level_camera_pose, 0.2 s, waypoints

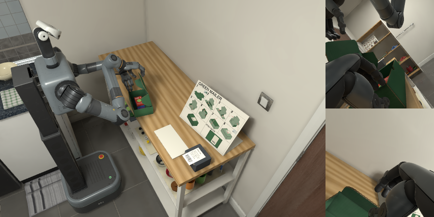R -165 972 1286, 30 95 9, 90 -32 29, 32, tips 17 23 123, 26 71 124, 6 71 124, -15 71 121. L -256 1179 1368, 30 79 -53, -38 61 70, 23, tips 16 -27 123, 25 -66 125, 6 -67 125, -13 -41 67. Base. Camera 2113, 0 71 70, 100 0 0
R459743572530595509590468529032t500500500i500500500m500500500r500500500 L436795592530579447462561570023t500500500i500500500m500500500r500500500 B500500500

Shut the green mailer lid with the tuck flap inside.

R460748572534594510589465529028t500503500i500498500m500498500r500496500 L436797592529581449460559570020t499500500m500507500
